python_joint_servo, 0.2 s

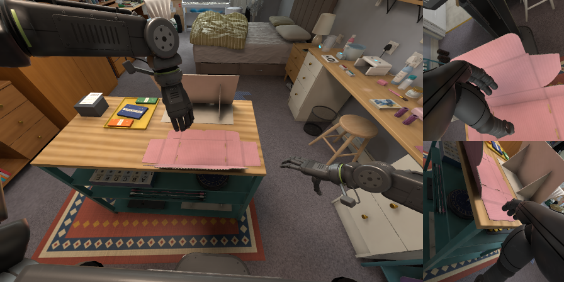R joints 1 90 -28 122 95 -26 -28, 398 -295 893, 7 8 -99, 67 74 11, 81, tips 13 -31 89, 18 110 90, 3 111 90, -10 111 88, -26 105 69. L joints 127 32 -121 97 134 -79 -103, 470 126 1097, 36 14 -92, 82 42 39, 53, tips 12 -2 104, 18 -68 106, 4 -67 105, -10 -67 102, -23 -68 91. Torso joints 733. Base. Camera 131 2 1400, 65 3 -76, 5 -100 0
right.servo_j([0.013, 1.579, -0.494, 2.131, 1.665, -0.448, -0.488])
right.gripper.move(0.081)
right.move_thumb(0.013, -0.031, 0.089)
right.move_index(0.018, 0.110, 0.090)
right.move_middle(0.003, 0.111, 0.090)
right.move_ring(-0.010, 0.111, 0.088)
right.move_little(-0.026, 0.105, 0.069)
left.servo_j([2.212, 0.551, -2.112, 1.699, 2.344, -1.375, -1.798])
left.gripper.move(0.053)
left.move_thumb(0.012, -0.002, 0.104)
left.move_index(0.018, -0.068, 0.106)
left.move_middle(0.004, -0.067, 0.105)
left.move_ring(-0.010, -0.067, 0.102)
left.move_little(-0.023, -0.068, 0.091)
torso.move(0.733)
base.move(0.000, 0.000, 0.000)

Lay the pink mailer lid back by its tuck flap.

right.servo_j([0.013, 1.579, -0.494, 2.131, 1.666, -0.447, -0.489])
right.move_thumb(0.013, -0.032, 0.089)
right.move_index(0.018, 0.111, 0.090)
right.move_middle(0.003, 0.110, 0.090)
right.move_ring(-0.011, 0.111, 0.088)
left.servo_j([2.258, 0.536, -2.103, 1.878, 2.420, -1.357, -1.839])
left.gripper.move(0.041)
left.move_thumb(0.012, -0.011, 0.105)
left.move_index(0.018, -0.065, 0.106)
left.move_middle(0.004, -0.065, 0.105)
left.move_ring(-0.010, -0.065, 0.102)
